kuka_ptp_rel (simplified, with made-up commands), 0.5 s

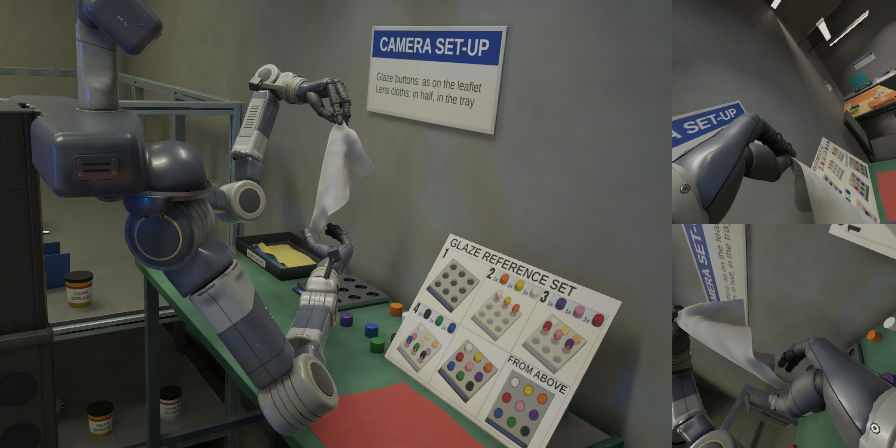R joints 36 40 -90 88 38 19 106, 506 98 246, -4 93 37, 100 4 0, 42, tips 15 19 125, 24 75 125, 6 76 125, -10 40 66, -22 39 59. L joints 5 77 18 73 68 -105 -30, 552 109 489, 20 -70 -69, -30 63 -72, 0, tips 15 -41 123, 24 -47 125, 6 -45 125, -10 -43 56, -22 -41 51. Torso joints 608. Base. Camera -177 -1061 627, 51 82 -26, 85 -52 6

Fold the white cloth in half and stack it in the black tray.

R: PTP_REL {A1 -1.83, A2 0.14, A3 1.34, A4 -1.17, A5 0.27, A6 0.04, A7 -0.16}
R: GRIP(22.8)
R: SET_thumb({thumb_x 0.2, thumb_y 7.8, thumb_z 0.1})
R: SET_index({index_x 0.0, index_y -8.3, index_z 0.0})
R: SET_middle({middle_x 0.0, middle_y -8.3, middle_z 0.0})
